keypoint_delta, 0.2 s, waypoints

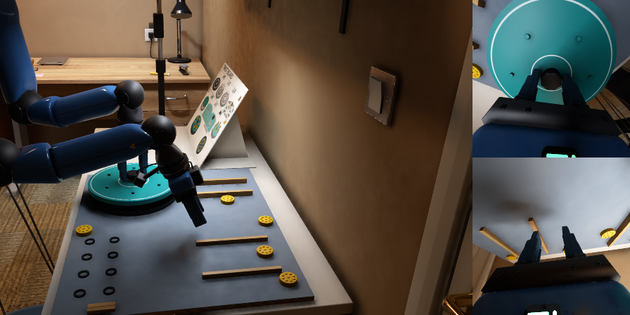R -68 538 919, 38 92 7, -17 0 98, 43. L -260 531 1112, -1 100 1, -85 0 -53, 47. Base. Camera 1388, 2 39 92, 100 -4 0

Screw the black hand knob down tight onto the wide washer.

L499499500509501491496500509 B500500500
